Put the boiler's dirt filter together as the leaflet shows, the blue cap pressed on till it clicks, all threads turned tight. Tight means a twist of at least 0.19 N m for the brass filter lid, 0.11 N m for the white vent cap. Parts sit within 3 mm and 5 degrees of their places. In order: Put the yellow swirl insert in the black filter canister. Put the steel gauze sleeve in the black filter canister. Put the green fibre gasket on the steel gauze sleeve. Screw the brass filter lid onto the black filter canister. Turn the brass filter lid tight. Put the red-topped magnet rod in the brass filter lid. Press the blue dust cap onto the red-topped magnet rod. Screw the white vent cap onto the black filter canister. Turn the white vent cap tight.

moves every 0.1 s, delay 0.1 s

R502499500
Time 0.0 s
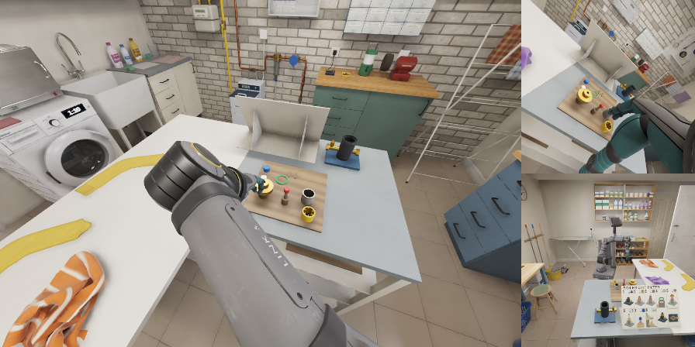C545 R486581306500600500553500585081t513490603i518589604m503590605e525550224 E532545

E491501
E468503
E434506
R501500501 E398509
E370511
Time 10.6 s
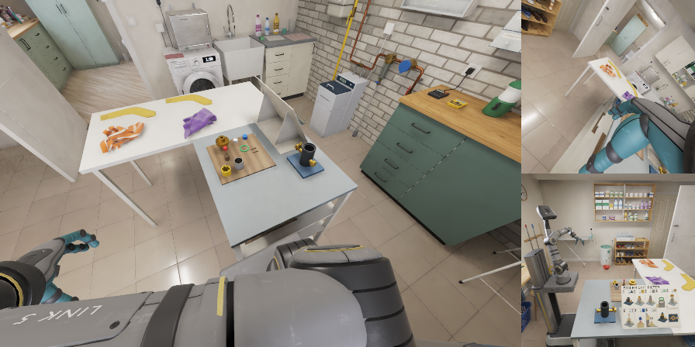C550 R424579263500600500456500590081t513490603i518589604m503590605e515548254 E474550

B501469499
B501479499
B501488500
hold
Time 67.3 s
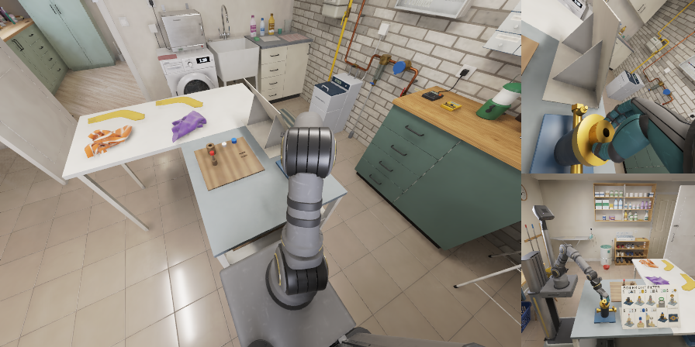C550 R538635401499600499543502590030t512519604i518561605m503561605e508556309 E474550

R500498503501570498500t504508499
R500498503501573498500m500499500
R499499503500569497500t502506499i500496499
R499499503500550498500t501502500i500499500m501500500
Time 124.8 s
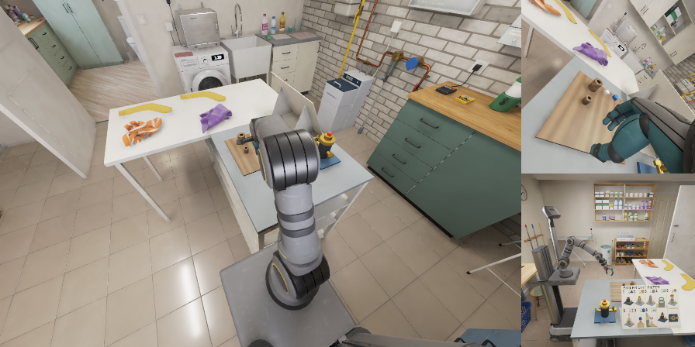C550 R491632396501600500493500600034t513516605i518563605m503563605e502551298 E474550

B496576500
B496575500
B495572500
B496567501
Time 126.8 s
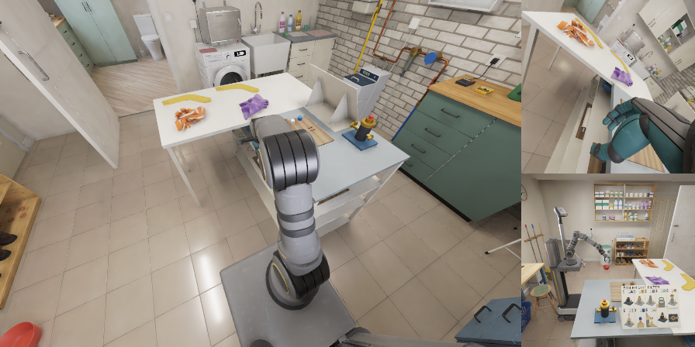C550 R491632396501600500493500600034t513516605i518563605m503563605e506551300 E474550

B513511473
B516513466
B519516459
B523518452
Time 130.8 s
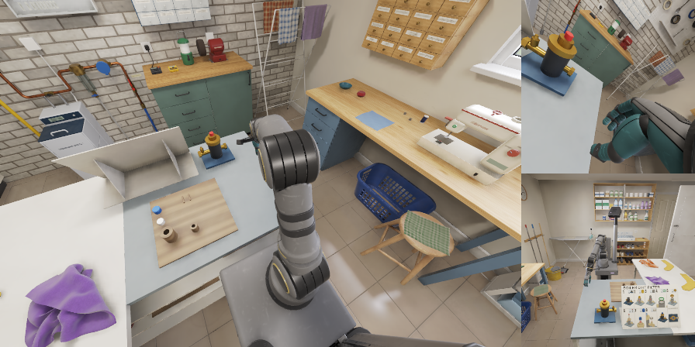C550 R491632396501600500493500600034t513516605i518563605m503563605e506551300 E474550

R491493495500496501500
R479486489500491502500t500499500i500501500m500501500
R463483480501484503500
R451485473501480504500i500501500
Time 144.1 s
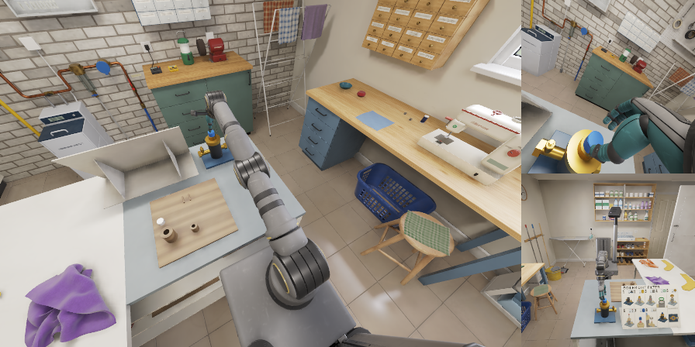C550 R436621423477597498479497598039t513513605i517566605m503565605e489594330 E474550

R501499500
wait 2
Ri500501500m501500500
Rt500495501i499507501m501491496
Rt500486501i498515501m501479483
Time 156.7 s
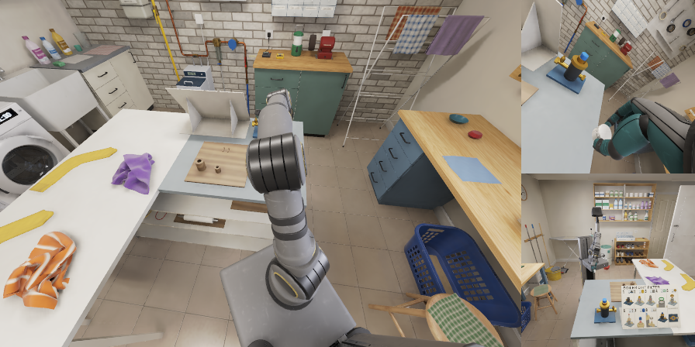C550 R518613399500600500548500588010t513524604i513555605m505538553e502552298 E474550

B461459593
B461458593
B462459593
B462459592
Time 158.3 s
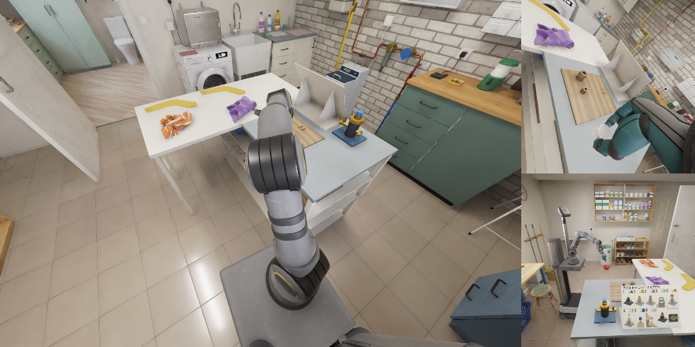C550 R518613399500600500548500588010t513524604i513555605m505538553e501552298 E474550

B486486532
B489489524
B492493517
B495496510
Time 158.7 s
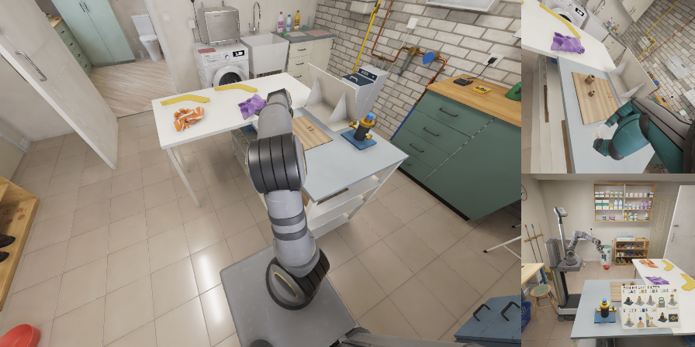C550 R518613399500600500548500588010t513524604i513555605m505538553e501552298 E474550

hold
hold
hold
hold
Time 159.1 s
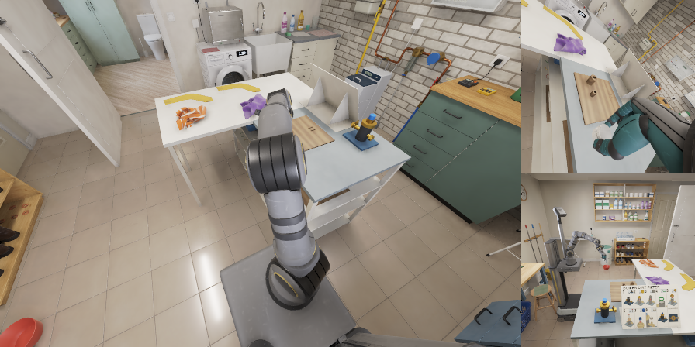C550 R518613399500600500548500588010t513524604i513555605m505538553e502552298 E474550

hold
B500499500
B500494500
B501487500
B501478499
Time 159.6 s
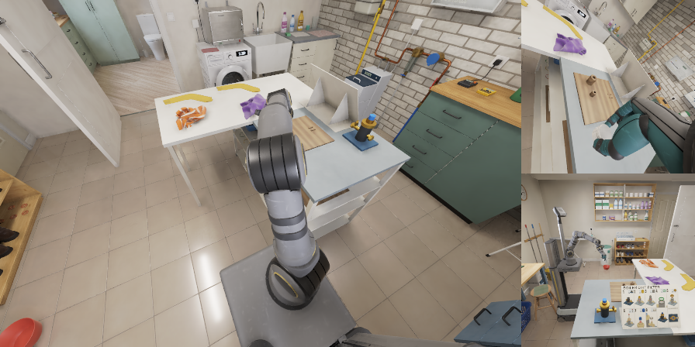C550 R519613399500600500548500588010t513524604i513555605m505538553e502552298 E474550

B501470499
B501462499
B502456499
B503449499
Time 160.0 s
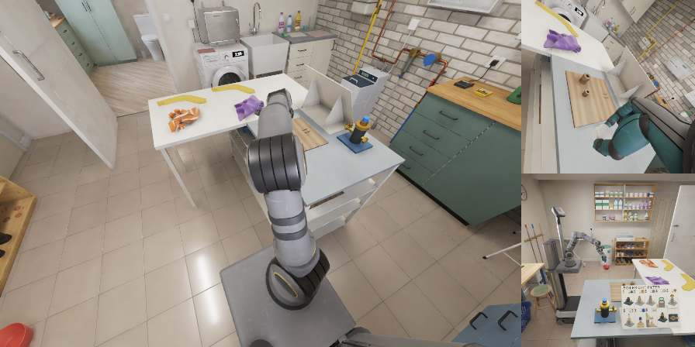C550 R519613399500600500548500588010t513524604i513555605m505538553e502552298 E474550

B503443499
B503437499
B503433498
B503429498
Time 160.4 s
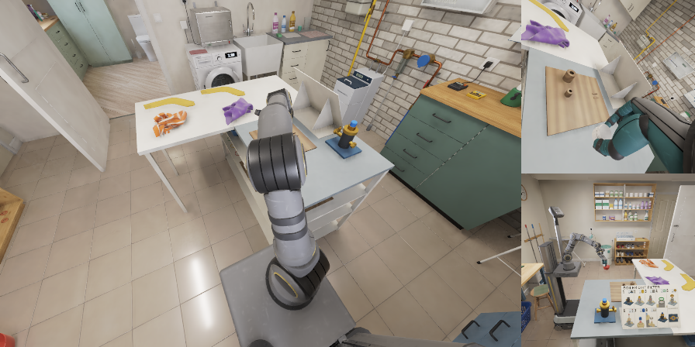C550 R519613399500600500548500588010t513524604i513555605m505538553e502552298 E474550

B503426498
B503423498
B503421498
B503421498
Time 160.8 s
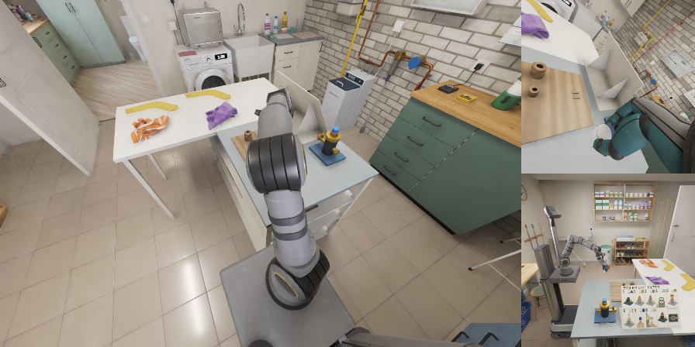C550 R518613399500600500548500588010t513524604i513555605m505538553e502552298 E474550

B503421498
B504422498
B504424498
B503427498
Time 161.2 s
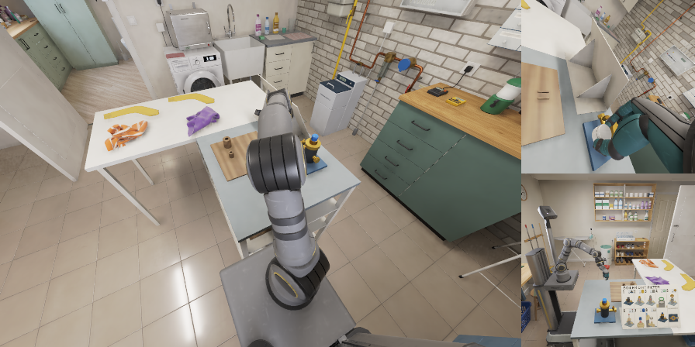C550 R518613399500600500548500588010t513524604i513555605m505538553e501552298 E474550

B503430498
B503434498
B503439499
B502445499
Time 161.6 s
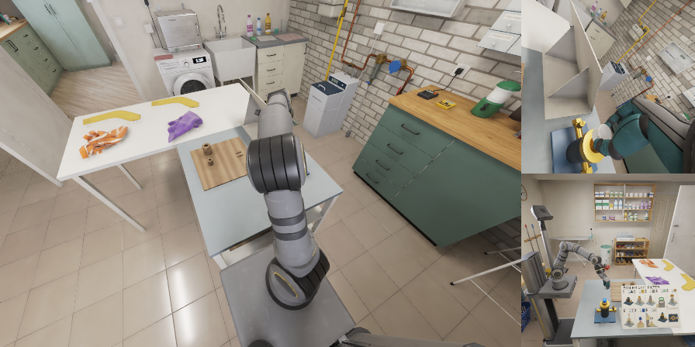C550 R518613399500600500548500588010t513524604i513555605m505538553e501552298 E474550

B502452499
B502459499
B502466499
B501473499
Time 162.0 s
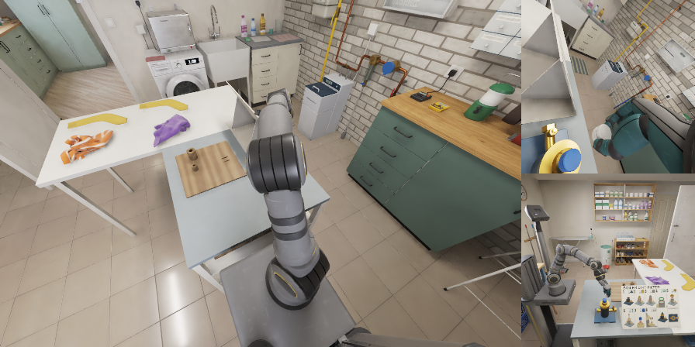C550 R518613399500600500548500588010t513524604i513555605m505538553e501552298 E474550

B500480499
B500489500
hold
hold
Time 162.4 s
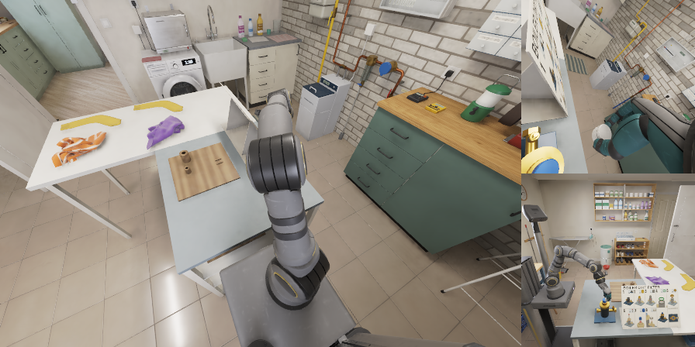C550 R518613399500600500548500588010t513524604i513555605m505538553e501552298 E474550

hold
hold
hold
hold
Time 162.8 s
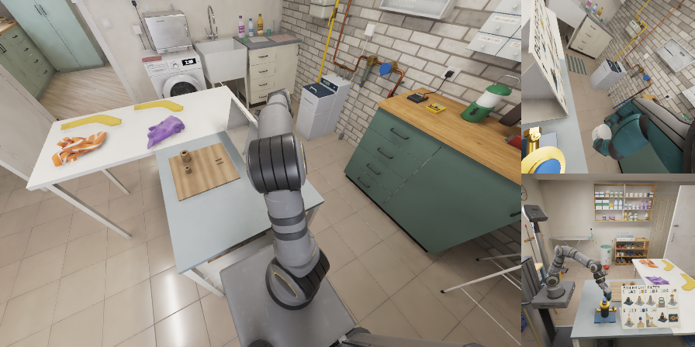C550 R518613399500600500548500588010t513524604i513555605m505538553e501552298 E474550

R489500503500499500500
R477502506500497500500
R464513509500495500500
R459528511500493500500
R462544510500493500500
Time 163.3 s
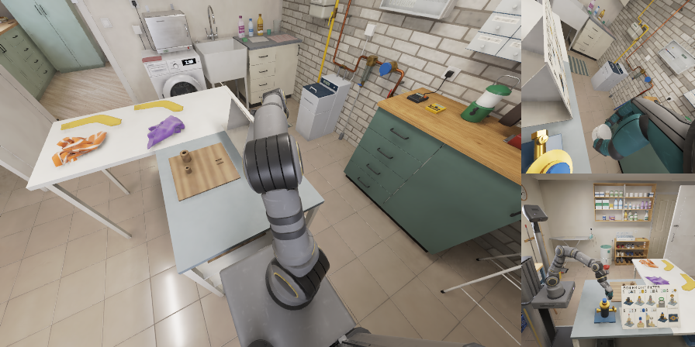C550 R511615401500600500545500589010t513524604i513555605m505538553e498553300 E474550

R469554508500492500500
R479556505501493500500
R488553503501493500500
R495540502
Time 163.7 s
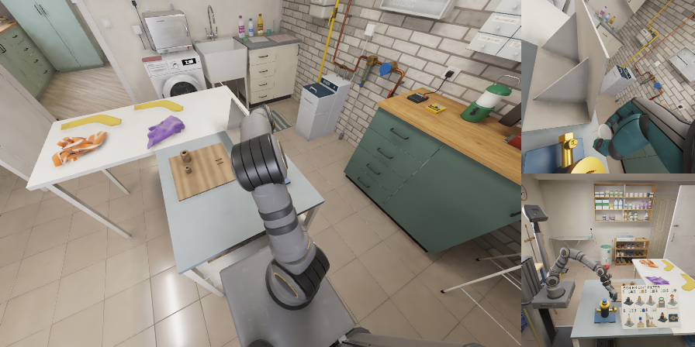C550 R501632403500600500538500593010t513524604i513555605m505538553e493558305 E474550

R499526501
R500513500
R500507500
hold
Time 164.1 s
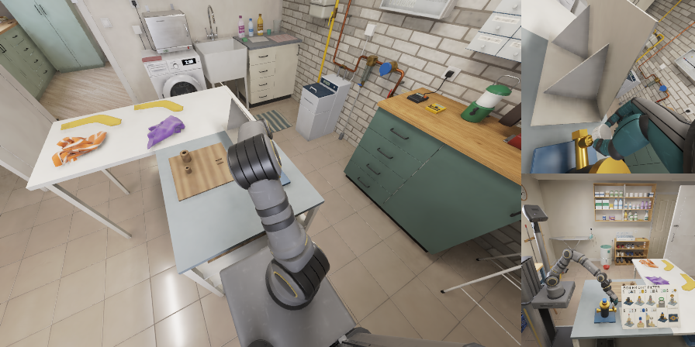C550 R500640404500600500535500594010t513524604i513555605m505538553e492560307 E474550

hold
hold
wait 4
R501502500501500500500
R501505499502500499500
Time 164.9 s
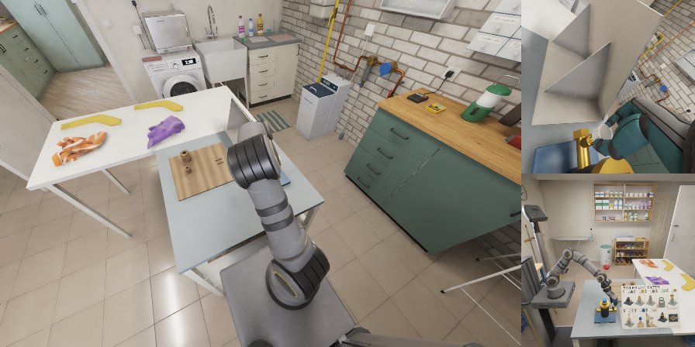C550 R500641404500600501535499594010t513524604i513555605m505538553e492560307 E474550

R501506499
R500507499
R500506500
R500507500
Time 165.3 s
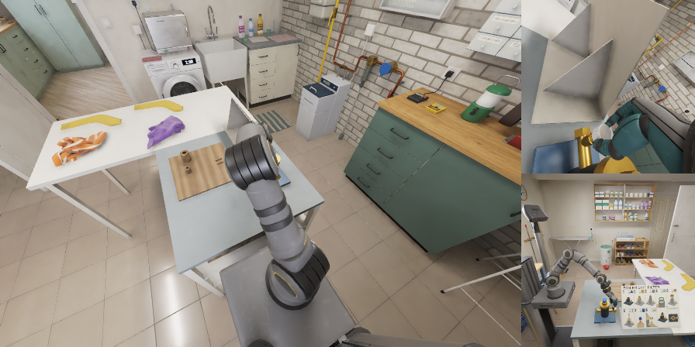C550 R500643403501600502535498594010t513524604i513555605m505538553e491561307 E474550

R500506500
R500505500
hold
hold
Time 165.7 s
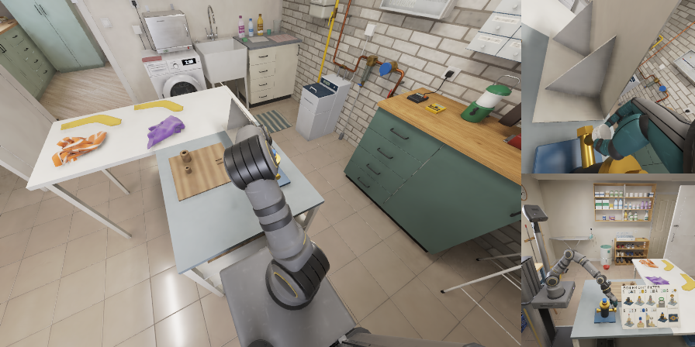C550 R500645403501600502535497594010t513524604i513555605m505538553e490561308 E474550

R501501500
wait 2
R500499501497504500500
R499499502494510499500
R499499503495526499500
R500499502497541499500
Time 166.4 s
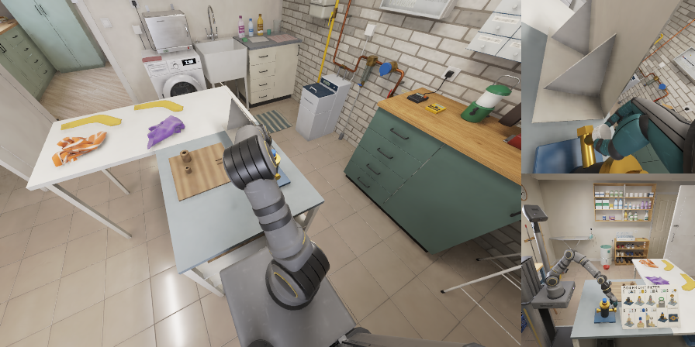C550 R500645403501600499540501592010t513524604i513555605m505538553e488564309 E474550

R500499501500552498500
R500499501501557498500
R500499501501559498500
R500499501501557498500
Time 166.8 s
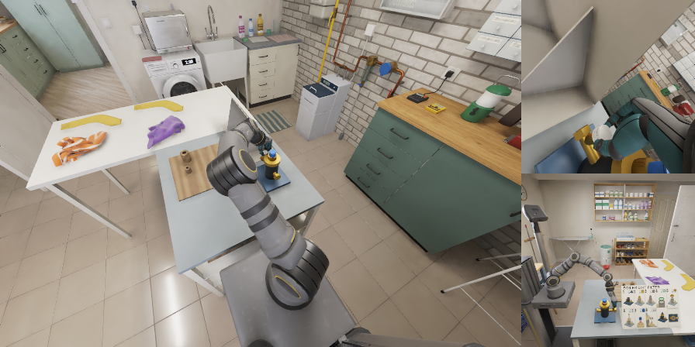C550 R500645404501600497582501557010t512523604i513554605m505537553e478577314 E474550

R500499500501542498500
R500499500500525499500t503513496i502488496
R500499500500511500500t501504499i500496499
R500499500500502500500t501499500i500501500
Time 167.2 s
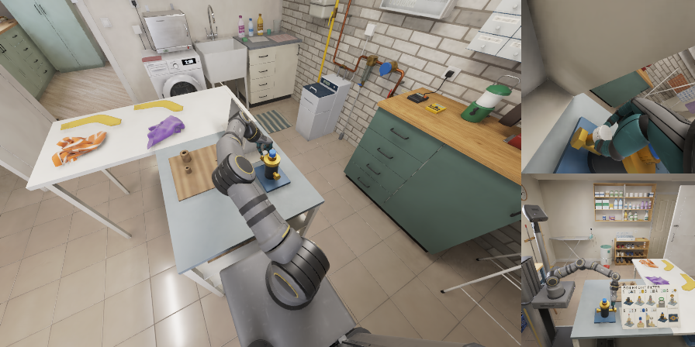C550 R500645403502600497599499515010t511524604i513555605m505537553e479587321 E474550

R500499501500481501500t501498500
R500499501499458501500t501500500i500499500
R501499500499440502500t500499500i500499500
R501500499499432502500t500497500i500502500
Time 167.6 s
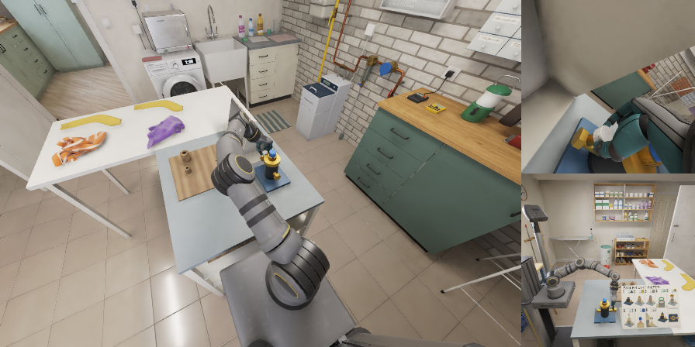C550 R500645404501600497593500538013t512521604i513557605m505537553e478579315 E474550

R501500498499430502500i500503500
R501500498499432502500t499500500i500501500
R500498500500450501500t500501500i500499500m500500502
R500497501501471501500t501503500m500499510
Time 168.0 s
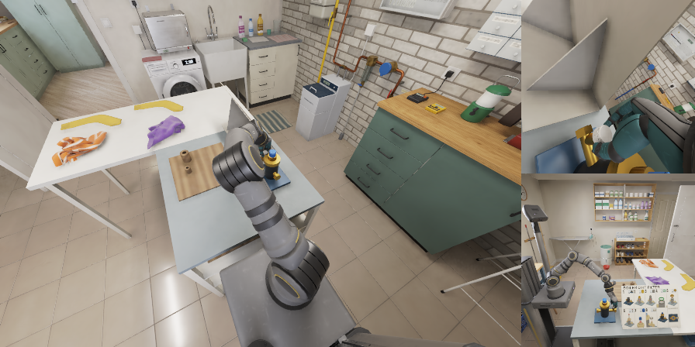C550 R500645403502600495541503591016t511519604i513559605m505537553e491563310 E474550

R499498501501488501500t502505500i500496500
R500499500500495501500t501501500i500501500
Rt501507499i500495499m500500501
R501500500500502500500t501511497i501490497m500500497
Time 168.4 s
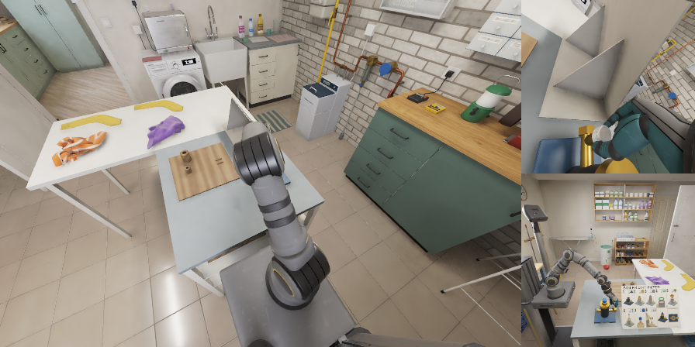C550 R500645404502600497524503597013t512521604i513558605m505536562e495560310 E474550

R501501501500521500500t501513497i502487497
R501501501500543499500t501514496i502487496m500500497
R500500501501560498500t500510498i501490498m500500497
R500499501502568497500t501512497i501490497
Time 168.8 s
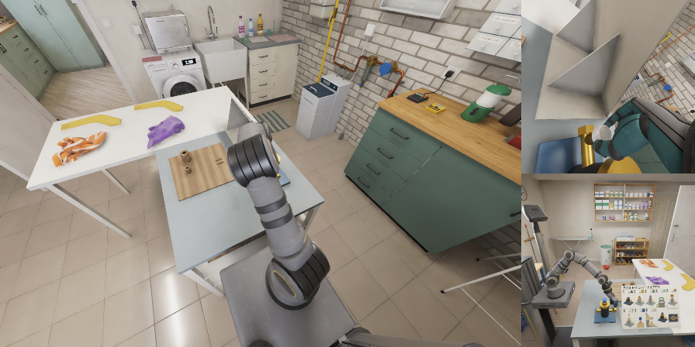C550 R500645404501600496548504588010t512522604i513555605m506536559e485567310 E474550

R500499501502571496500t502514496i501488496m500500497
R500499500502568497500t503517495i502486495
R500500499501550497500t504519494i502485495m500500497
R500500499500529498500t504514496i502488496
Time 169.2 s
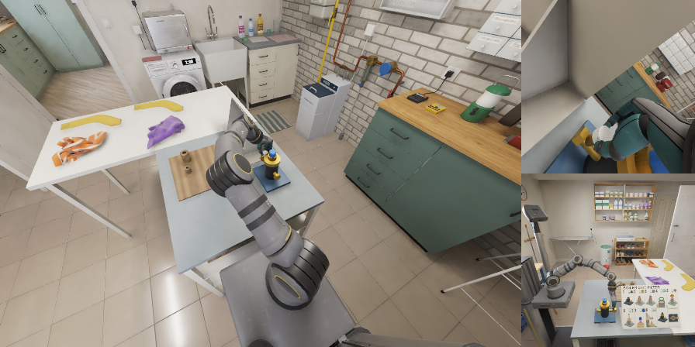C550 R500645404501600497595500530010t510523604i513555605m506536556e478584319 E474550

R500499499500513499500t502504499i501496499m500500501
R500499500500502500500t500499500i500499500
R500499500499481501500t500498500i500501500
R500499501499458502500i500499500
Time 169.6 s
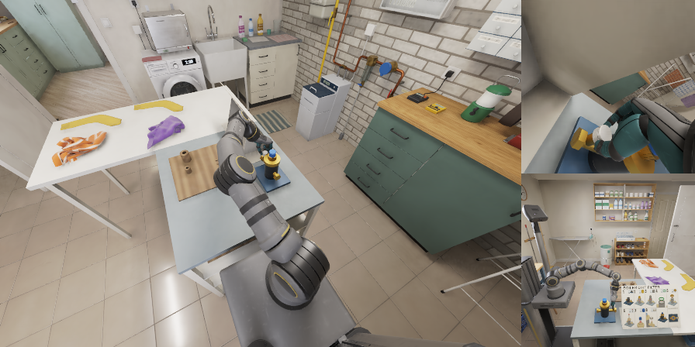C550 R500645404502600497599499514012t510522604i513556605m506536556e478586320 E474550

R500499500499440502500t500499500i500500499
R501500499499432502500t500497500i500502499
R501501498499430502500t499497500i500502500
R501501499499432502500t500499500i500500501
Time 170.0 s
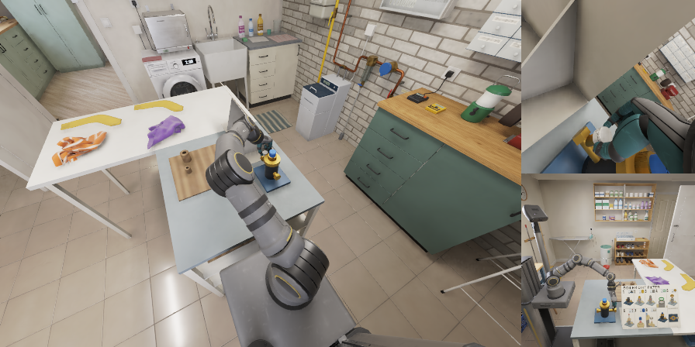C550 R500645404501600496572502569015t511519604i513558604m506536556e482570311 E474550

R500499500500450501500m500500502
R500497501501471501500t502503500i500500501m500500506
R499497500501488501500t502505500i500496500
R500499500501495501500
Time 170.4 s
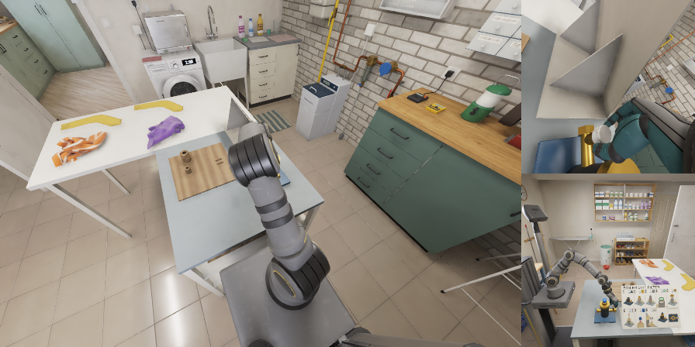C550 R500645404502600496527503596015t511520604i513558606m506536560e494561310 E474550

Rt501501500i500498499
R501500501500498500500t502506499i501493498
Rt502513497i502486496m500500498
Rt502518495i503482494m500500497
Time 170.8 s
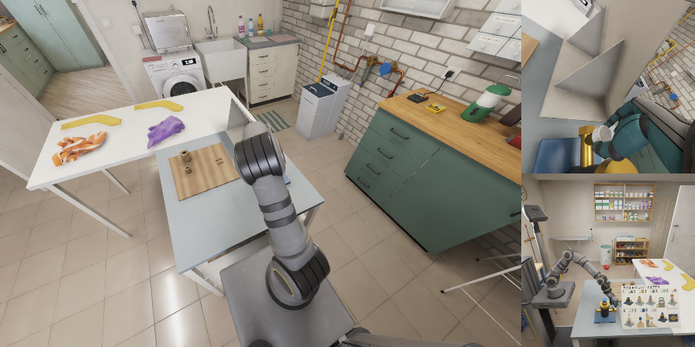C550 R500645404502600497523502597012t512521604i513555605m506536562e495561310 E474550

R500499500
Rt502519494i502483494m500500497
hold
Rm500500497
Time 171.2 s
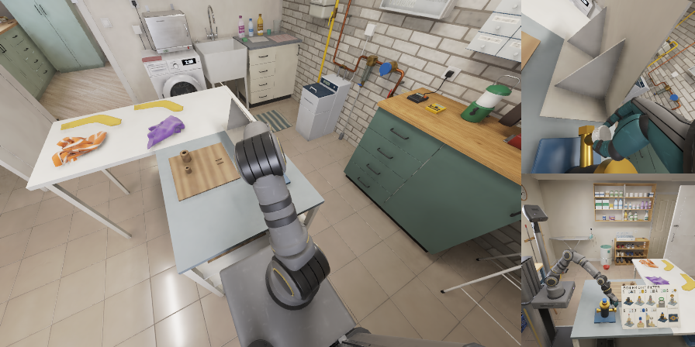C550 R500645404502600497523503597010t512522604i513554605m506536558e495560310 E474550

hold
hold
Rt502516495i503485495m500500497
R501498500
Rt501515496i502486496
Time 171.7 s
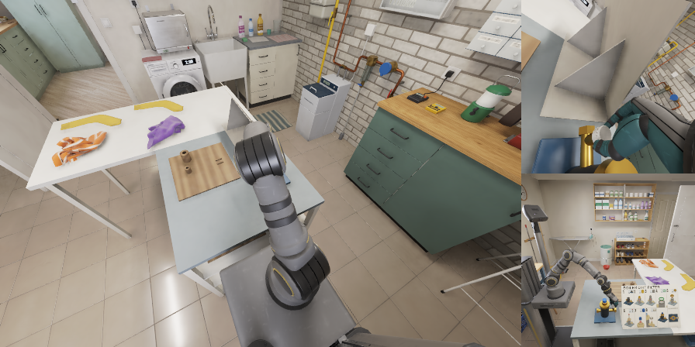C550 R500645404502600497523503597010t512522604i513554605m506536554e495560310 E474550

Rm500501499
Rt501514496
Ri502487496
Rt501512497i502488497
R501500500500512500500t501511497i502490497
R501500500500533499500t501510497
R501500500500553499500t500509498i501491498
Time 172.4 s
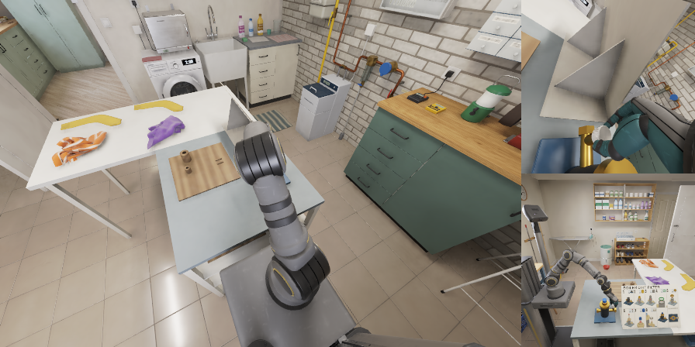C550 R500645404501600497528503596011t512522604i513554605m506537553e491562309 E474550

R500499500501565498500t500510498
R500498500502570497500t500513496i501488496
R500499500502571496500
R500499499501560497500t501511497i501490496
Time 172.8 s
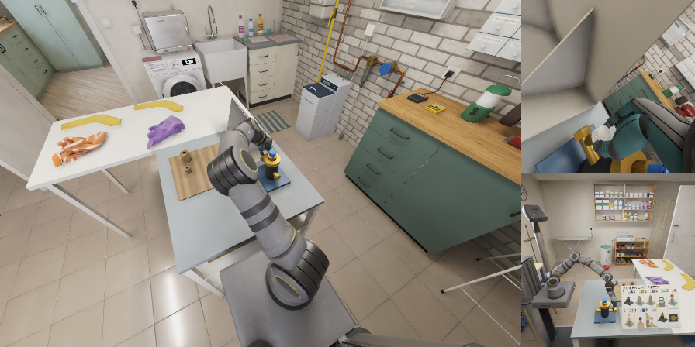C550 R501645404501600497583501555011t511522604i513554605m506537553e477578314 E474550

R500499499500539498500i502491497
R500499499500520499500t502505499i501495499
R500499499500508500500t500499500i500499500
R500499500500492501500t500498500i499501500
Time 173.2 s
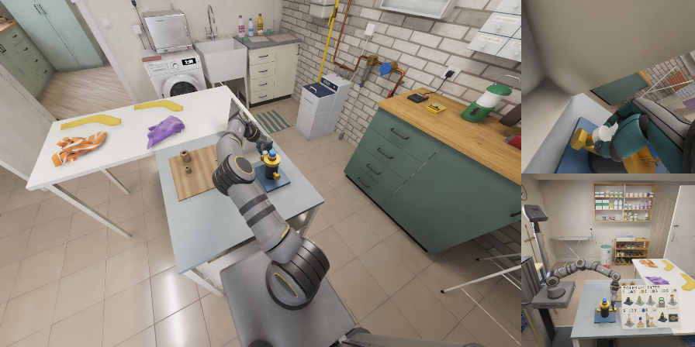C550 R500645403502600497599498514011t511522604i513555605m506537553e479587321 E474550

R501499500499469502500t500497500i500501500
R500499500499447502500t500499500i500499500
R501499499499434502500t500499500i500500499
R500500499499430502500t500497500i500503500
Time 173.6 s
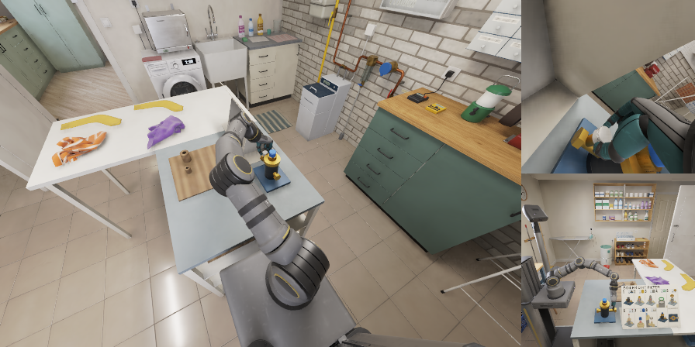C550 R500645404501600497589501546015t511520604i513556606m506537553e478577313 E474550

R501501499499429502500t500497500
R500500499500440501500t500499500i500501500
R500498500501461501500t501501500i500501500m500499504
R499497500501480501500t502505501i500495500m499499509
